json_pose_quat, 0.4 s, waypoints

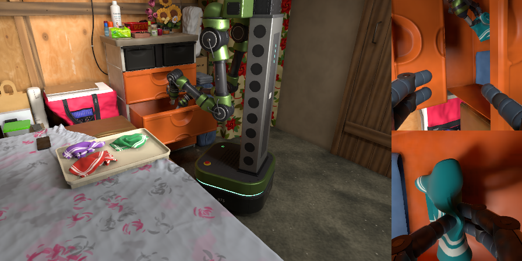R 583 -231 395, 30 12 -95, -44 -86 -25, 1, tips 0 -9 143, 12 8 148, -12 11 146. L 444 99 669, 63 -62 -46, -33 32 -89, 60, tips 0 39 146, 12 -38 146, -12 -38 147. Base. Camera -500 1521 1192, 43 -80 -41, -88 -47 0
{"right": {"position": [0.583, -0.231, 0.395], "rotation": [0.098, -0.956, 0.244, -0.131], "gripper": 0.001, "thumb": [0.000, -0.009, 0.143], "index": [0.012, 0.008, 0.148], "middle": [-0.012, 0.011, 0.146]}, "left": {"position": [0.444, 0.099, 0.669], "rotation": [0.201, -0.329, 0.788, -0.479], "gripper": 0.060, "thumb": [0.000, 0.039, 0.146], "index": [0.012, -0.038, 0.146], "middle": [-0.012, -0.038, 0.147]}, "base": [0.000, 0.000, 0.000]}

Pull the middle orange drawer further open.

{"right": {"position": [0.563, -0.265, 0.380], "rotation": [0.012, -0.960, 0.256, -0.109], "gripper": 0.000, "thumb": [0.000, 0.014, 0.129], "index": [0.012, -0.016, 0.135], "middle": [-0.012, -0.009, 0.136]}, "left": {"gripper": 0.061, "index": [0.012, -0.039, 0.146]}}
